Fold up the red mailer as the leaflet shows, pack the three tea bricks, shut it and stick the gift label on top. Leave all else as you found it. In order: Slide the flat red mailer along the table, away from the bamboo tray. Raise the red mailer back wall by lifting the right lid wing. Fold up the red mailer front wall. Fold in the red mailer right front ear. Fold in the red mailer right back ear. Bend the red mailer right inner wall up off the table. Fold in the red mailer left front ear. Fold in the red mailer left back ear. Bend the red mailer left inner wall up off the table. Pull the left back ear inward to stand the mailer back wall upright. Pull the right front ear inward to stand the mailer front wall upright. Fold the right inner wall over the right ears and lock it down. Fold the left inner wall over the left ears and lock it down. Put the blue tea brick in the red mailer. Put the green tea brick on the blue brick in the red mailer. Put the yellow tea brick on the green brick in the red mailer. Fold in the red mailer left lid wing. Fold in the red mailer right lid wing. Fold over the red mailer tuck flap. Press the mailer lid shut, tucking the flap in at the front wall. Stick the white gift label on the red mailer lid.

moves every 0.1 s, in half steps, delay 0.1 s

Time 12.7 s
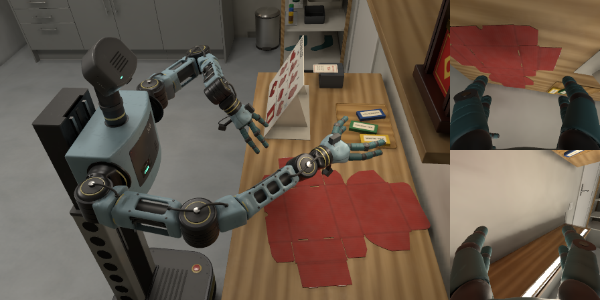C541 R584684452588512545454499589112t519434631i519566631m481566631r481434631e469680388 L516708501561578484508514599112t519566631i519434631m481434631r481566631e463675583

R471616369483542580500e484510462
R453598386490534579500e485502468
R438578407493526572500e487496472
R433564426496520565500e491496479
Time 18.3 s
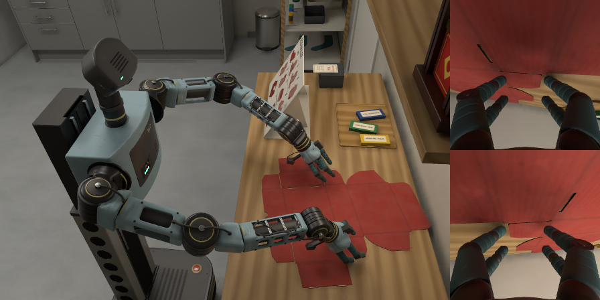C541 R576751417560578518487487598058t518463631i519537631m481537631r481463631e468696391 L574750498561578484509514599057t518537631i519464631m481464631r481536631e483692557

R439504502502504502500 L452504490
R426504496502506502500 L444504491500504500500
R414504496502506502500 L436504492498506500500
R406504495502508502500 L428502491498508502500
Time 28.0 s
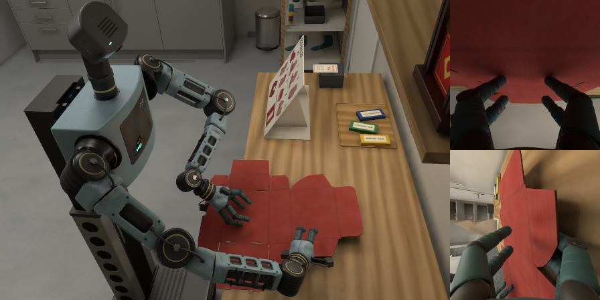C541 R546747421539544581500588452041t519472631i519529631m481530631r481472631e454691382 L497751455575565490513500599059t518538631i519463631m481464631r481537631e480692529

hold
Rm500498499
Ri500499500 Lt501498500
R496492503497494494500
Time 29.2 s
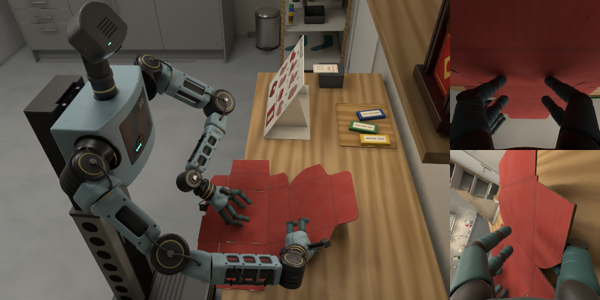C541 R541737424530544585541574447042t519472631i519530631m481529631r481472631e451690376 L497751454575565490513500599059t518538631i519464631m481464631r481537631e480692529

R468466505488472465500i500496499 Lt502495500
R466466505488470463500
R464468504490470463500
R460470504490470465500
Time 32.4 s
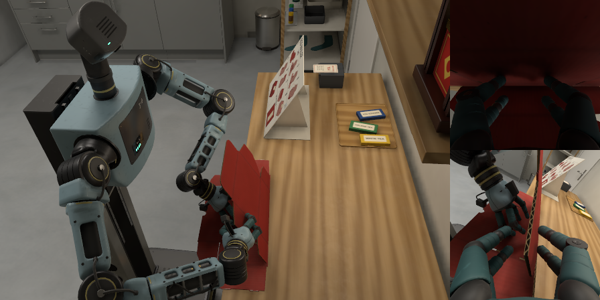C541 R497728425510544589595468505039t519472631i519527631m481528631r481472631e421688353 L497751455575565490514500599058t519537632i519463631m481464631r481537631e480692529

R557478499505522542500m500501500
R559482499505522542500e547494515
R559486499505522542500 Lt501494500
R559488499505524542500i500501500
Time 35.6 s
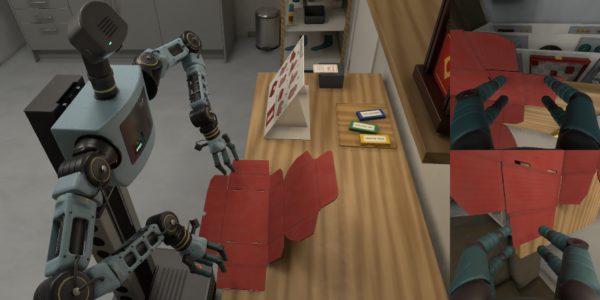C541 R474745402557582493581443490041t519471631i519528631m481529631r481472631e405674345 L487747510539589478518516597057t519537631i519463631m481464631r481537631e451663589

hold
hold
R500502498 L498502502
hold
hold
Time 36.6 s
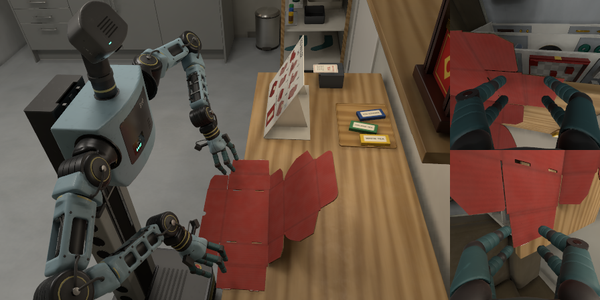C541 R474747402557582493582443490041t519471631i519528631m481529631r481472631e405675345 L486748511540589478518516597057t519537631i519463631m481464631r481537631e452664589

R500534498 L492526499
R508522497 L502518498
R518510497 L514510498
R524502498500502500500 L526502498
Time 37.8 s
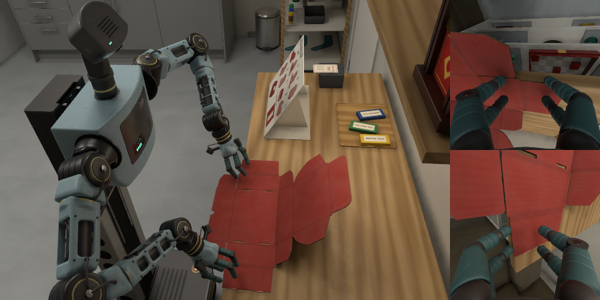C541 R481752401557582491581443488041t519471631i519528631m481529631r481472631e408680347 L497751509539589477522516596057t519537631i519463631m481464631r481537631e457663586

R418500519500500498500 L508468460506500511500
R422504531499500496500 L524484433511498516500
R434508543499500494500e489524510 L538494411514498522500
R447510559499500492500 L548498395516498526500
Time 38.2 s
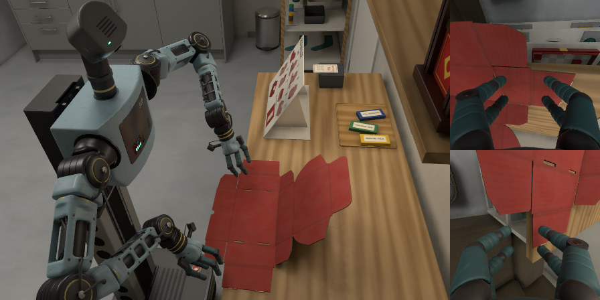C541 R467752405558581491580442488041t519471631i519528631m481529631r481472631e404680347 L499746502533592480520513597057t519537631i519463631m481464631r481537631e468664578

R461508569499500492500 L550500386517498530500
R476508577499500494500 L550498383517498530500e596502357
R491508581499500496500 L548498383517496530500
R506508584 L545496387514496526500
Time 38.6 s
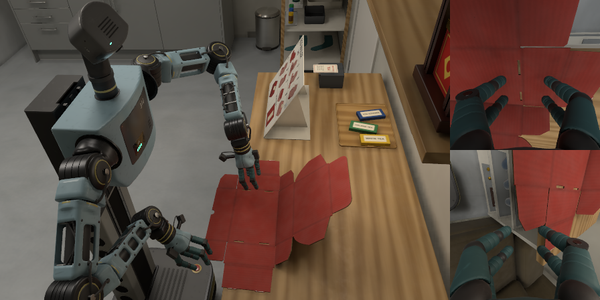C541 R462754417561579490578438488041t519471631i519528631m481529631r481472631e405692354 L508747483516598491517506598057t519537631i519463631m481464631r481537631e485665555

R511508583500500498500 L540500398514498524500
R516506585e533568568 L532512420509498519500
R516506585499500496500e534562570 L522528446506500513500
R516506585 L512546472
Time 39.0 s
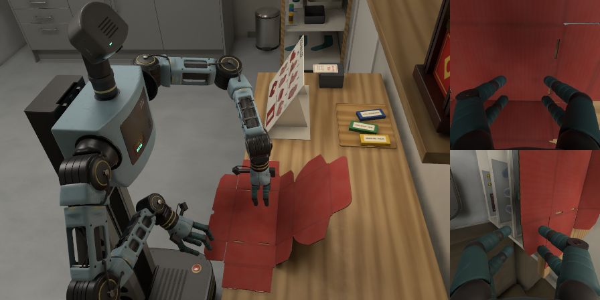C541 R464756431562578489577437488041t519471631i519528631m481529631r481472631e410705365 L515748467502600499515501599057t519537631i519463631m481464631r481537631e490668534

R515506581 L505554491
R509502557502498498500 L500542500
R505500530
Lm500499500
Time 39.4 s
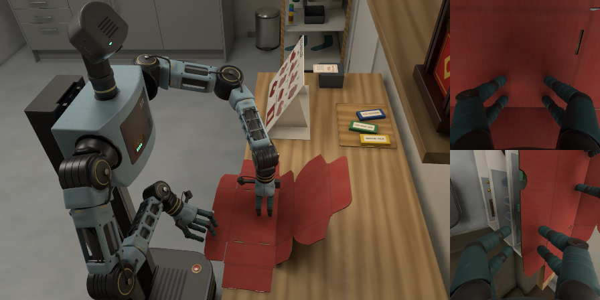C541 R466756443563577489576436488041t519471631i519528631m481529631r481472631e413711375 L516754464501600500515500599058t519537631i519463631m481464631r481537631e490671531

R502500500500500500500
R502500500 Lt500500501i500500501
Li500499501
Lm500498501
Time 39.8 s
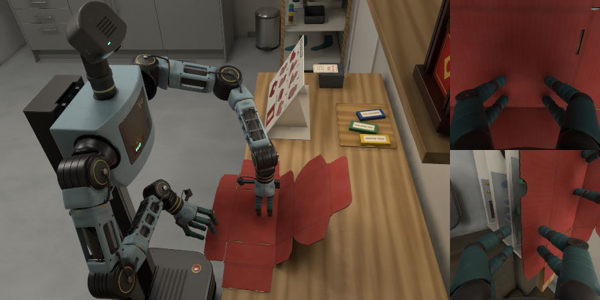C541 R466756443564577490576436488041t519471631i519528631m481529631r481472631e413712375 L516754464501600500515500599058t519537631i519464631m481464631r481537631e490671530

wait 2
R502500500 Li500499501
Lm500497501
hold
R502500500 Lr500500501
Li500498501m500497500
hold
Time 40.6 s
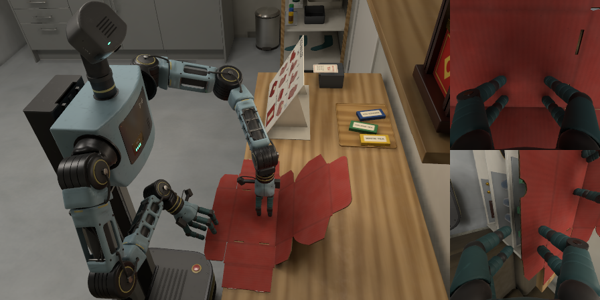C541 R466756443564577490576436488041t519471631i519528631m481529631r481472631e414712375 L516754464500600500515500599057t519537631i519463631m481463631r481537631e490671531

hold
R522496498
R540492500 Lm500501500
R544484499501502504500 Li500498500
R536476498504502510500
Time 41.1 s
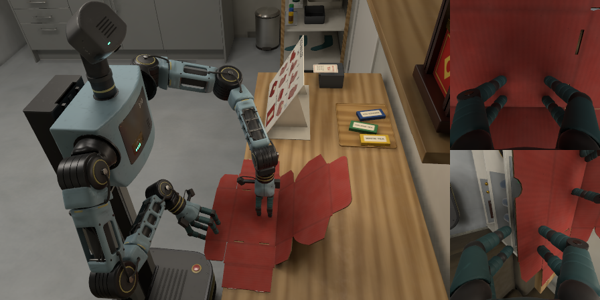C541 R470756443564577489576436489041t519471631i519528631m481529631r481472631e416711375 L516754464500600500515500599057t519537631i519464631m481462631r481537631e490671531

R525464492513500518500
R524456484522500523500e517474465
R523458478530498525500 Li500497501m500501500
R524462476536496524500t500504499i500496499m500496499r500504499
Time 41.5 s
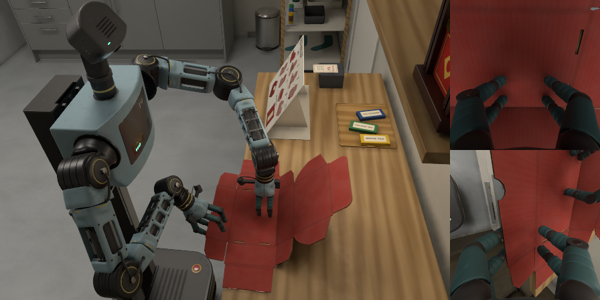C541 R475750441555583496582445483043t519469631i519528631m481529631r481470631e418708371 L516754464501600500515500599058t519537631i519463631m481462631r481537631e490671530

R527468477540494522500t500508498i500491498m500490498r500510498 Lm500501500r500500499
R529472481542494520500t500513497i500485496m500484496r500516496
R534476484542494520500i500487497 L495516505500500500500
R541478489542492520500t500500501i500507502m500508502r500493502 Lt500502501i500499500
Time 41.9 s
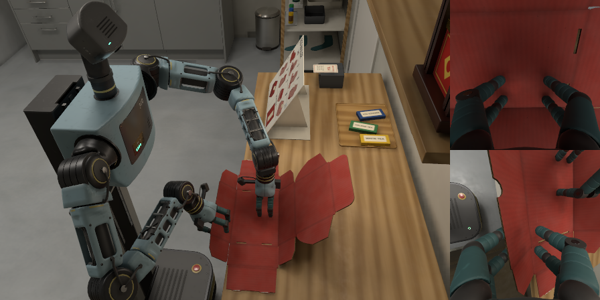C541 R479746438543589517589461476029t519473630i519519628m481518629r481480629e417701362 L516754464500600500515500599058t519536631i519461631m481463631r481537631e490671530

R548480496540490522500r500488503 Li500501500
R556480505538488522500t500496501r500486503 L495516507r500500501
R565482514531486527500t500501500m500506501r500493501
R573488523523484531500t500504499r500499500 Lt500502500
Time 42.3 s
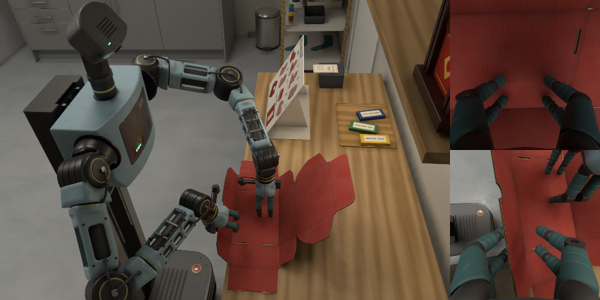C541 R486743438530587539594479475043t518467632i519527631m481527631r481471632e421697360 L516754464500600500515500599058t518536631i519462631m481464631r481537631e490671530

R577500522515484532500t501506499 Li500501500
R574512518510486527500t501507499
R553514512505490517500t501506499r500504499 Lm500499500
R523508506501496506500t500505499r500506499
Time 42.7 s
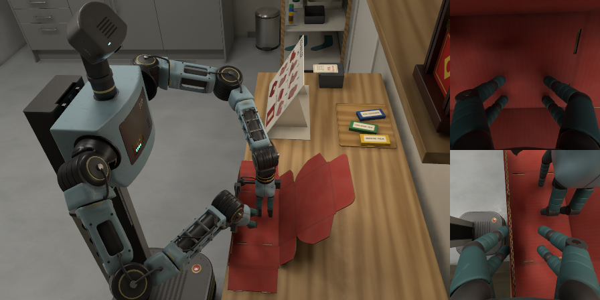C541 R498743441510587549598498482041t519471631i519528631m481528631r481466632e434698367 L516754464501600500515500599058t518536631i519462631m481463631r481537631e490671530

R477496498498506488500r500509499 Lt500503501i500502501
R439486488494516475500t500502500r500511499
R416490471489520467500t500501500r500511499
R413500453485518468500t500500501 Li500503500
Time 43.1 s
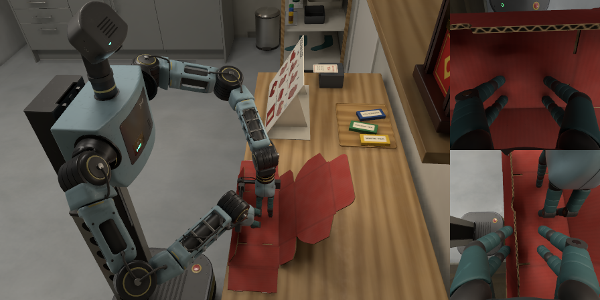C541 R494742440518587546597491479038t519474631i519528631m481528631r481471631e426697362 L516754464500600500515500599058t518536631i519462631m481463631r481537631e490671530

R425514437493510479500r500503499 Lt501504500
R440520429507500491500t499500500r500498500 Lr500501499
R458524430521492503500t499500500r500496501 Li500503500
R474524437532488511500t500499500r500496501
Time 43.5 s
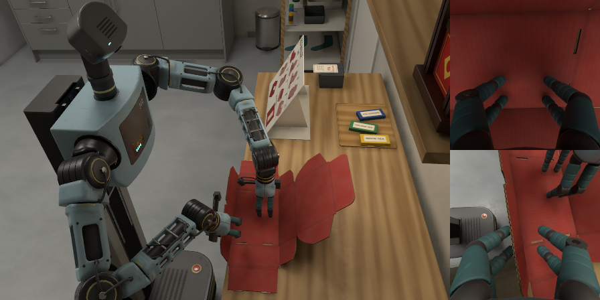C541 R482744429530585544594480474038t519473631i519528631m481528631r481475630e410687351 L516754464500600500515500599059t519537631i519462631m481463631r481537631e490671530

R487522443539486514500t500498500
R491520445541486516500 Li500503501r500499501
R491518447541486514500 Li500504501
R492516451540486512500
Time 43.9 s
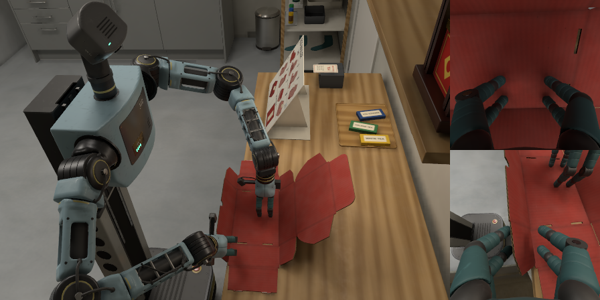C541 R479748419519575563597493479040t518472631i519528631m481528631r481472631e406681347 L516754464500600500515500599059t519537631i519462631m481463631r481538631e490671530

R495510468530490507500e500506502 Lt500503501
hold
hold
Lr500499500
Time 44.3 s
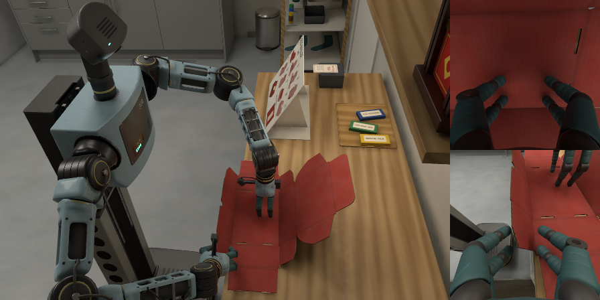C541 R478750414513565575599500483040t518471631i519528631m481528631r481472631e407681348 L516754464500600500515500599059t519537631i519462631m481463631r481538631e490671531

R498498502
Li500505500
R504500499t500489500i500512500m500512500r500488500
R516500497t500477500i500524500m500524500r500476500
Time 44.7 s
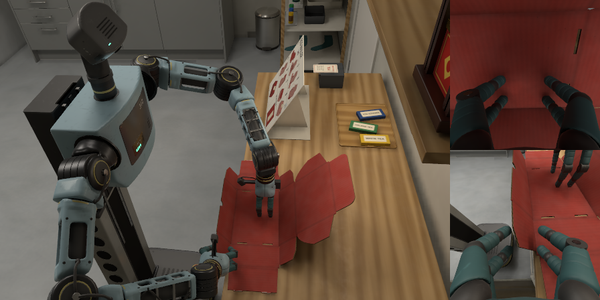C541 R478750414513565575599500483044t518470631i519530631m481530631r481470631e406681347 L516754464500600500515500599059t519537631i519462631m481463631r481537631e490671530

R527500494498500498500t500467500i500534500m500534500r500466500
R533500493495498497500t500473499i500529499m500529499r500471499
R533500493t500483499i500519499m500519499
R533500493495500497500 Li500505500r500499500
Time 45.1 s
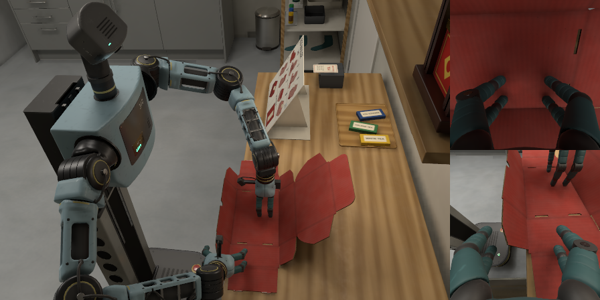C541 R483750412513566574599498484110t518436631i519563631m481563631r481437632e409684349 L516754464500600500515500599059t519537631i519462631m481463631r481537631e490671530

R533500491495500497500
R535500490495500497500 Lt500502500
R541496493 Li500506500
R557488499500498500500
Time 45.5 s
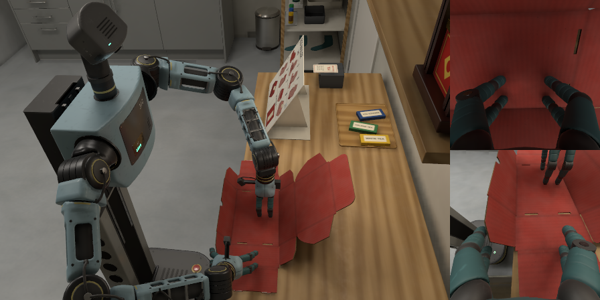C541 R489750410514567573599497485112t518434631i519566631m481566631r481435631e413686350 L516754464500600500515500599059t519537631i519462631m481463631r481537631e490671530

R566482509502496502500
R573480523505494503500
R567484540501496506500
R560490555493496505500t501502500 Lm500501500r500498500
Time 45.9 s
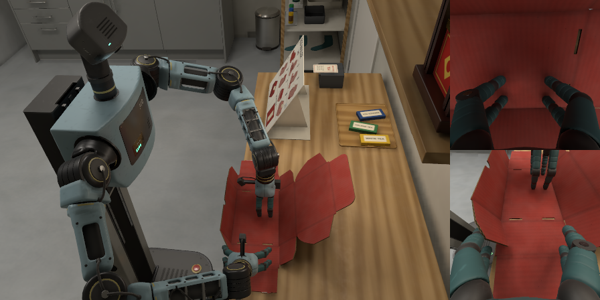C541 R500747413510565575599499488112t518433631i519566631m481566631r481435631e423691356 L516754464500600500515500599059t519538631i519463631m481463631r481537631e490671531

R545498566483498505500t501502501 Lt500501501
R532502570472500504500
R514510571464500504500
R499518569460502502500
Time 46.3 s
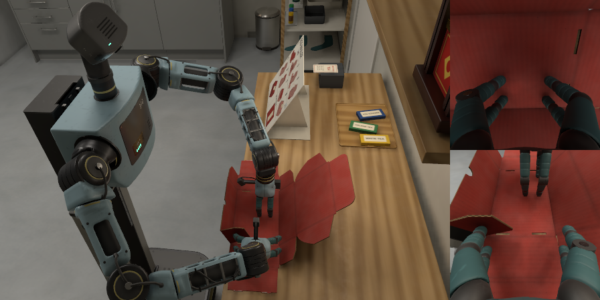C541 R506748423507575566599501489112t519433631i519566631m481567631r481435631e432692361 L516754464500600500515500599059t519537631i519463631m481463631r481537631e490671530

R491518554466502502500t500502501 Li500506500
R493512534
R493502497500500500500t500501500
R495494454520500499500
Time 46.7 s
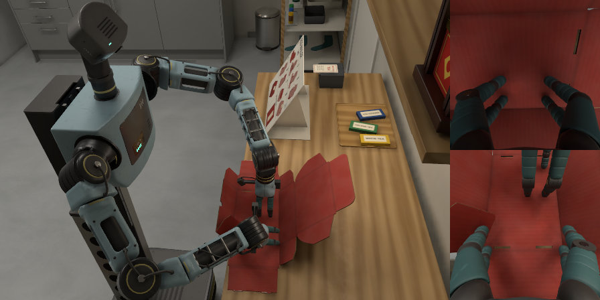C541 R505750430506583555599500489112t519435632i519566631m481566631r481434631e436692363 L516754464500600500515500599058t518537631i519463631m481463631r481536631e490671530

R495488420534500497500e456488467 Li500506500
R494484402542500495500t500499499 Lm500501501r500500501
R501480392534498499500t500498499
R508480387519492505500 Lr500501500
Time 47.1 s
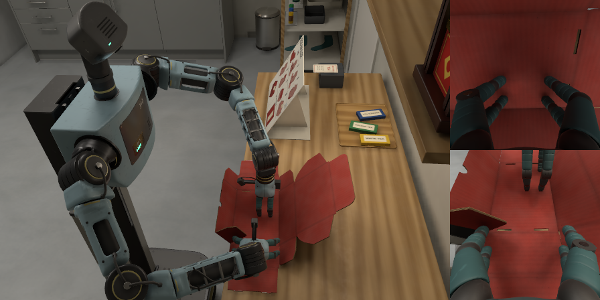C541 R504747415507570571599501489112t519435631i519566631m481566631r481434631e429691358 L516754464500600500515500599057t518537631i519464631m481463631r481536631e490671530

R523484393504486513500
R540492408491482520500
R556498434485482523500
R569504461481482523500 Li500502501
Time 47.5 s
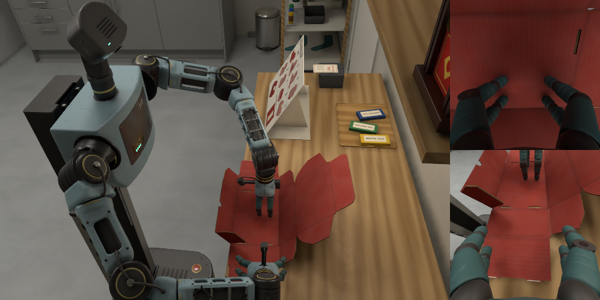C541 R510746398495570571600510498112t519434631i519566631m481566631r481434631e439688362 L516754464500600500515500599055t518537631i519466631m481463631r481537631e490671531

R565506489481484519500
R550504520484488515500 Lt501501500i500501501m500499500
R529504542487492508500 Lm500500499
R511506553 Li500500501
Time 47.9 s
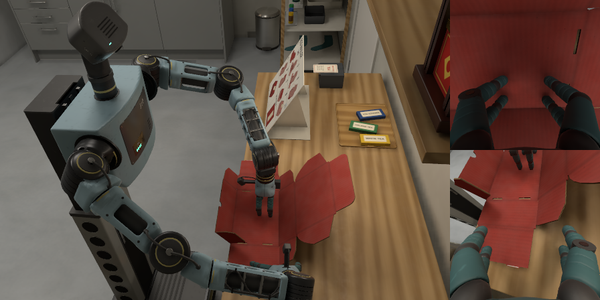C541 R519747398482574564598519504112t519434631i519566631m481566631r481434631e456683377 L516754464500600500515500599055t519537631i519465631m481463631r481537631e490671531

R490506550498500498500 Li500500501
R464502542505506491500 Li500499500
R445496537514514484500e401534415
R434490541519520477500 Lt500502500
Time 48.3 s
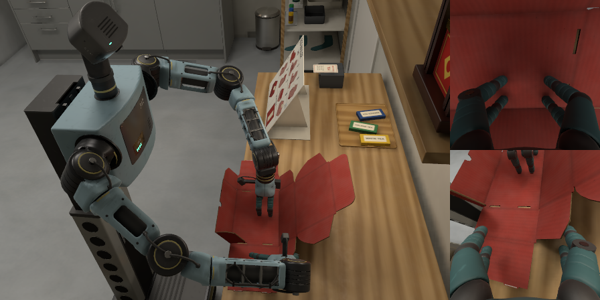C541 R515748405487575565599515502112t519434631i519568630m481566631r481434631e448688370 L516754464500600500515500599056t519537631i519465631m481463631r481537631e490671531

R434488555520522476500 Li500499500
R442490570519522477500i500497501 Li500498500
R459494582505516483500
R475498585486510490500i500497501 Li500497501
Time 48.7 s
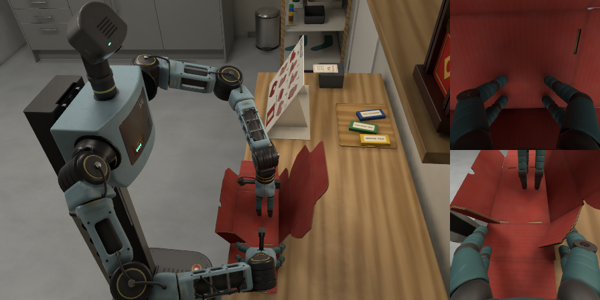C541 R506746415506569572599502490112t519434631i519568630m481566631r481434631e430691359 L516754464500600500515500599056t519537631i519465630m481463631r481537631e490671531

R491508584469504499500 L497516507i500497501m500500501
R507520578460500504500i500496502 Li500496501
R514524563464498504500
R512516539476498502500i500496502 Lt500502501
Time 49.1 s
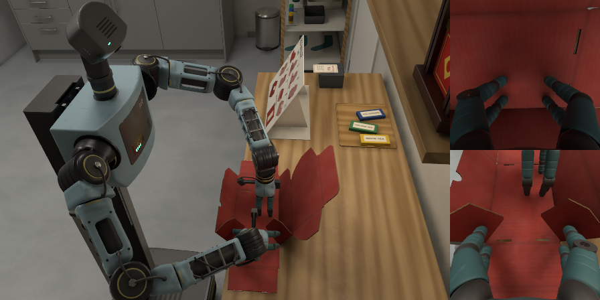C541 R506749428507581558599500488112t519434631i519566631m481566631r481434631e435692362 L516754464500600500515500599056t519537631i519465631m481463631r481537631e490671531

Rt500500501 Lt500502501i500495501r500501501
R501502504496500501500
Li500495501
Rt499501500
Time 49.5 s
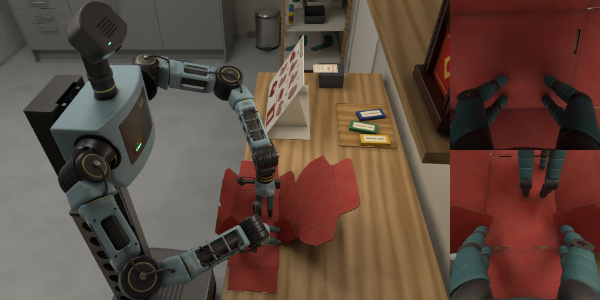C541 R506750430506584554599500488112t519434632i519564632m481566631r481434631e437692364 L516754464501600500515500599056t519537631i519465631m481463631r481537631e490671530

Ri500501500 Li500494501
Ri500501499
Ri500502499 Li500493501
R497492484508500501500t500511500i500490499m500488500r500512500
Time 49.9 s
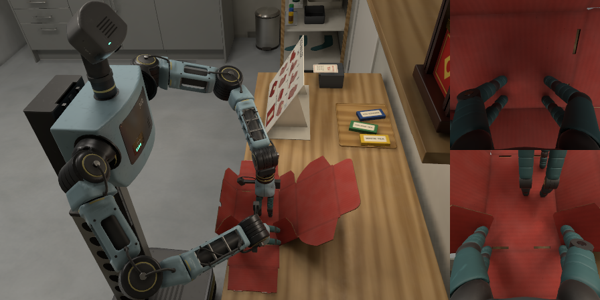C541 R506750430506584554599500489112t518435631i519564632m481566631r481434631e437692364 L516754464500600500515500599056t519537631i519465631m481463631r481537631e490671530

R491476455522500498500 Lr500502500
R486462425534498495500t501511500i500490500m500489500r500512500 Lt500503501i500492501
R484454411539496492500t501510499i500490499m500490499r500511499
R484456413532490487500t500510500i500490500m500489500r500511500
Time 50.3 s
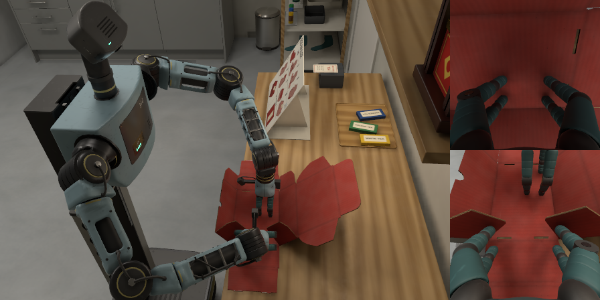C541 R504744420507575566599499489089t519448632i519553632m481553631r481448631e430690358 L516754464500600500515500599056t519536631i519464631m481463631r481537631e490671530

R488464427521480482500t500510500i500490500m500489500r500512500 Lr500501500
R490474441510470474500t500511500i500489500m500489500r500512500 Li500492500r500499500
R494480450501460467500t500504500i500490500m500490500r500505500 Lt500504500i500491500m500501500r500499500
R495484454492454461500t500504500i500496500m500496500r500505500
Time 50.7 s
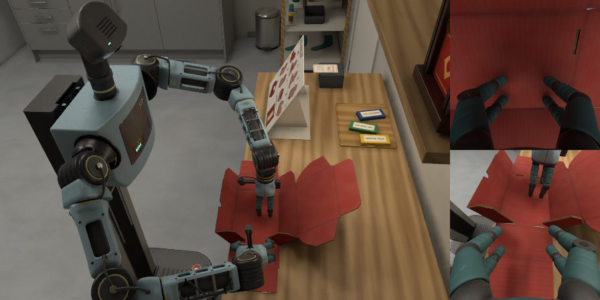C541 R502739409506567574599486504064t519460631i519541632m481541631r481460631e425688355 L516754464500600500515500599059t519537631i519461631m481463631r481538631e490671530

R495486458487450458500t500503500i500496500m500496500
R496488462487450458500t500512499i500483498m500483498r500519498 Li500496500
R496492464487450458500t500502500i500498500m500498500r500501500
R496496464485450456500 Li500497501r500498500
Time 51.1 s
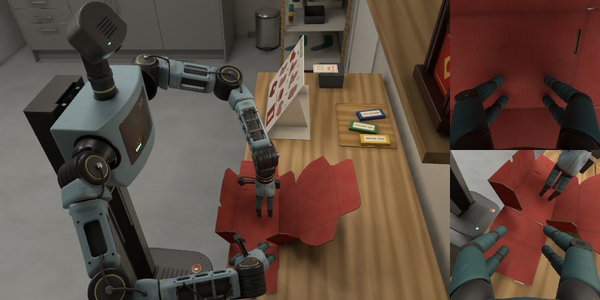C541 R502737401503571570587464533047t519467631i519531631m481531631r481470631e425686353 L516754464500600500515500599061t519537631i519460631m481463631r481538631e490671530

R497500466485450456500e499486492
R497506468485450456500i500504500r500496500 Li500498501
R497512472485450456500
R496520474485450456500 Li500499501
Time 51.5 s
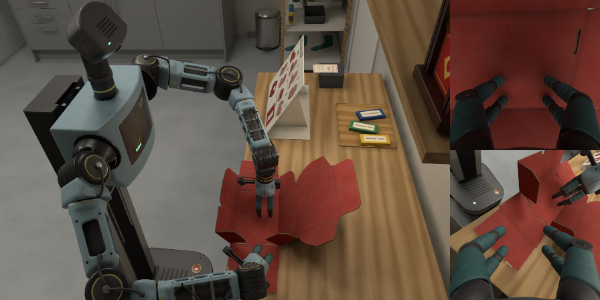C541 R501738395503576565561448559057t519463632i519537631m481537631r481463631e424684352 L516754464500600500515500599061t519537631i519460631m481463631r481538631e490671530

R496526478485450458500 Lr500497500
R497532480485450458500 Li500500501
R497536482487452458500 Li500501500m500499500
R498540486488460463500
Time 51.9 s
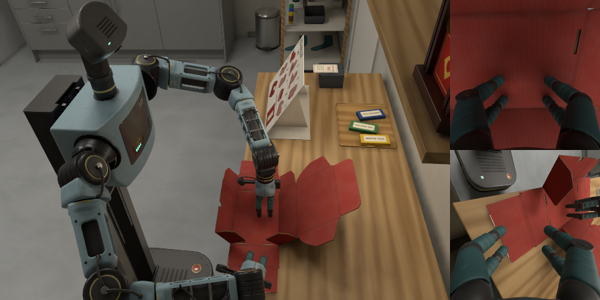C541 R500743391504580559526442577058t519463632i519537631m481537631r481463631e423685352 L516754464500600500515500599061t519537631i519460632m481463631r481538631e490671531

R497546492492472475500 Lt499503501i500502500
R501540506496486487500 Lr500496500
R502526524497494494500 Li500502500
R504510536 Li500503500
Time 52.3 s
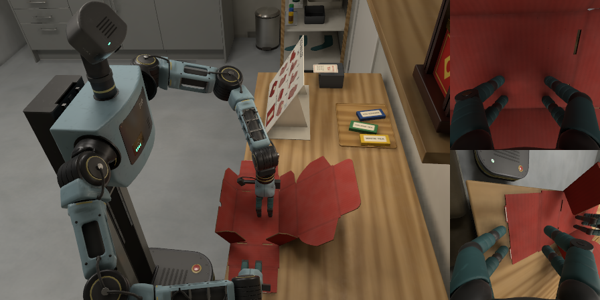C541 R500750391507582557510443581057t519464631i519537631m481537631r481464631e423687353 L516754464500600500515500599061t518538631i519461631m481463631r481536631e490671530

R505504546
R504498540t500498500 Lt500502500i500503500r500499500
R503488528 Li500504500
R501476520 Lr500501500
